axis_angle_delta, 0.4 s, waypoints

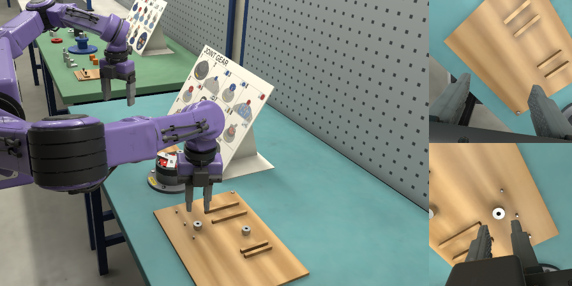R 450 -323 926, 0 0 -100, -94 34 0, 29. L 403 173 992, 0 0 -100, 66 -76 0, 76. Base. Camera 134 -986 1490, 41 77 -48, 90 -44 6

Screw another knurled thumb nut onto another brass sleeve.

right position: -0.2 -0.8 -2.4; rotation: -0.05 0.02 1.00 10.0
left position: 0.0 0.0 0.0
base: 0.0 0.0 0.0
